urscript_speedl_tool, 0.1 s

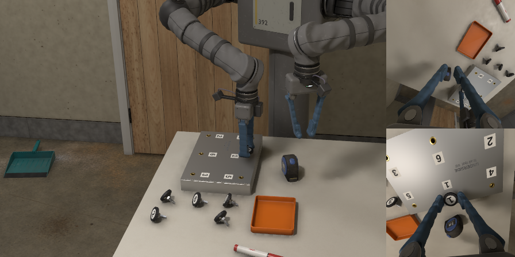R 117 907 1640, -1 100 1, 32 0 95, 38. L 258 771 1472, 0 100 0, -99 0 -16, 18. Camera 1776, -2 45 89, 100 5 0

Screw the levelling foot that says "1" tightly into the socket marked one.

speedl(in_tool([0.003, 0.002, 0.001, -0.02, 0.00, 1.98]), a=5) # right
rq_move(197) # right
speedl(in_tool([0.000, 0.000, 0.000, 0.00, 0.00, 0.00]), a=5) # left
rq_move(219) # left
